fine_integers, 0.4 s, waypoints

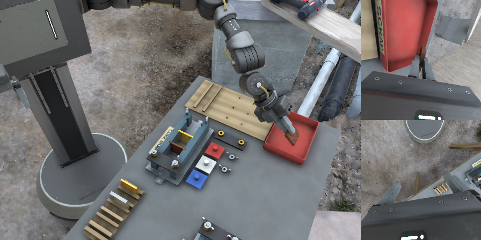R 362 -137 1138, 0 0 -100, 0 100 0, 110. L 702 614 931, 66 35 -67, 59 31 75, 9. Base. Camera 1036 -24 1716, -54 35 -76, 53 85 1
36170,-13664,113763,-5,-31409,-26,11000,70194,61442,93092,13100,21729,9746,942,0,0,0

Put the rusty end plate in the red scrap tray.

36161,-13684,113772,-6,-31414,-30,11000,70213,61585,88139,13103,21607,9686,47,8,21,-1
